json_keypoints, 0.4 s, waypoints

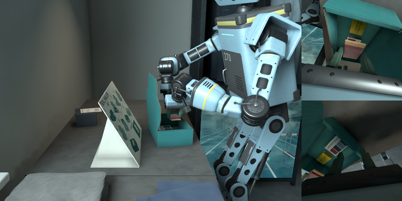R 412 -41 123, -5 13 -99, -43 -90 -9, 46. L 412 150 130, 4 -53 -85, 100 8 0, 46. Base. Camera 640 1404 540, -9 -96 -26, -100 9 1
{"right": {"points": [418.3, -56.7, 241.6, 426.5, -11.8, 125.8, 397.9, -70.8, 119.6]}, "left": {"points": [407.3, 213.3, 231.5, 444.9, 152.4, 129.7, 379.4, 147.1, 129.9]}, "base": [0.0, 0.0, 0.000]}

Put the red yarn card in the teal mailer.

{"right": {"points": [412.6, -92.0, 237.8, 433.6, -54.9, 120.9, 432.0, -120.8, 118.3]}, "left": {"points": [422.2, 132.4, 196.7, 453.1, 70.7, 95.0, 400.5, 66.8, 95.1]}}
